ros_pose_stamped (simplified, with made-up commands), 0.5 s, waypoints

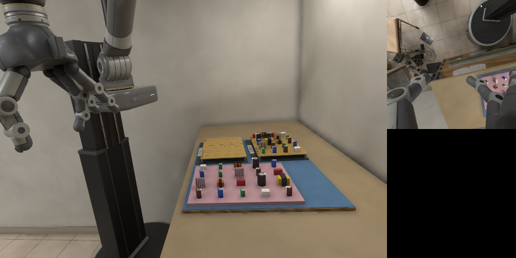R 372 -522 299, 0 0 -100, 0 100 0, 83, tips 0 -61 176, 30 125 157, 0 45 178, -30 125 157. Base. Camera 780 -785 381, -42 87 -26, 91 40 -10
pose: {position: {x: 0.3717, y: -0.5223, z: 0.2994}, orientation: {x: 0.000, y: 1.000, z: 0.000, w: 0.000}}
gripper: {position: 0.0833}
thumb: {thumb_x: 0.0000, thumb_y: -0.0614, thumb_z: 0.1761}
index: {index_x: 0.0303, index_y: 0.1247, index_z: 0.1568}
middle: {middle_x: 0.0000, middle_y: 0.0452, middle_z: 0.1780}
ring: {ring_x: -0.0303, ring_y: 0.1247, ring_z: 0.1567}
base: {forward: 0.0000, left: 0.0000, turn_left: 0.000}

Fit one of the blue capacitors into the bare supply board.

gripper: {position: 0.0433}
thumb: {thumb_x: 0.0000, thumb_y: -0.0420, thumb_z: 0.1761}
index: {index_x: 0.0303, index_y: 0.1248, index_z: 0.1567}
middle: {middle_x: 0.0000, middle_y: 0.0224, middle_z: 0.1781}
ring: {ring_x: -0.0303, ring_y: 0.1248, ring_z: 0.1566}
